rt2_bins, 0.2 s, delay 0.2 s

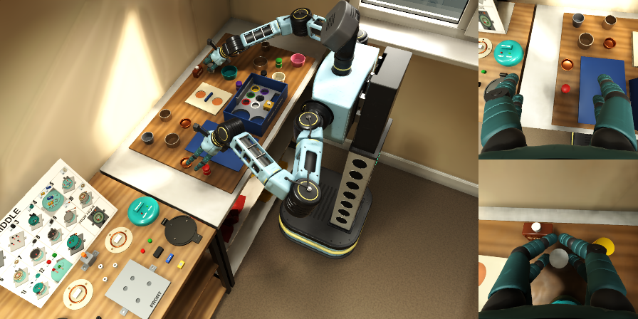R 724 -131 63, 71 3 -70, 5 -100 0, 0, tips 19 -8 131, 19 8 131, -19 22 132, -19 -20 132. L 403 417 211, 61 5 -79, 9 -100 0, 112, tips 19 66 131, 19 -66 131, -19 -66 131, -19 66 131. Base. Camera -178 1031 1316, 32 -47 -82, -88 -47 -7

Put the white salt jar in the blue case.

0 127 128 155 128 128 128 255 128 128 128 128 128 128 128 128 128 128 128 128 128 128 128 128 128 128 0 128 128 128 128 128 128 128 128 128 128 128 128 128 128 128
